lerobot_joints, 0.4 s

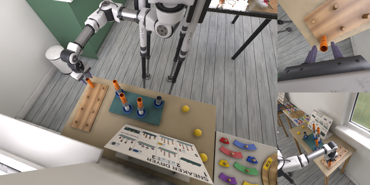R joints 110 89 -94 98 -92 86 -83, 489 -464 107, 0 0 -100, 94 -34 0, 46. Torso joints 669. Base. Camera 853 -4 815, -41 -13 -90, -19 98 -6
{"j1.pos": 110.5, "j2.pos": 88.6, "j3.pos": -94.5, "j4.pos": 97.5, "j5.pos": -92.1, "j6.pos": 85.7, "j7.pos": -82.8, "grip.pos": 42, "t1.pos": 669.0, "forward.pos": 0.0, "left.pos": 0.0, "turn_left.pos": 0.0}

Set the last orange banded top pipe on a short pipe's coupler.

{"j1.pos": 110.2, "j2.pos": 86.4, "j3.pos": -97.2, "j4.pos": 96.7, "j5.pos": -94.6, "j6.pos": 83.3, "j7.pos": -82.9, "grip.pos": 23, "t1.pos": 669.1, "forward.pos": 0.0, "left.pos": 0.0, "turn_left.pos": 0.0}
